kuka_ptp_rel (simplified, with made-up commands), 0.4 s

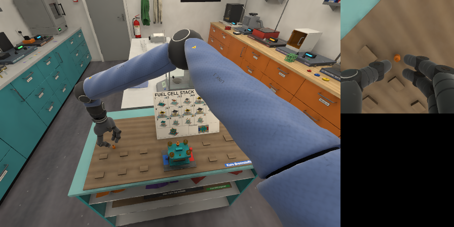R joints 98 -11 -114 83 -65 10 -138, 671 305 75, 1 0 -100, 79 -61 0, 21, tips 0 -23 177, 15 21 178, -15 21 178. Torso joints 776. Base. Head -4 42. Camera 141 -6 758, 74 -5 -67, -6 -100 0

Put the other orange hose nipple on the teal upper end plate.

PTP_REL {A1 -0.97, A2 -0.44, A3 -0.91, A4 -0.18, A5 0.80, A6 -1.19, A7 -0.48}
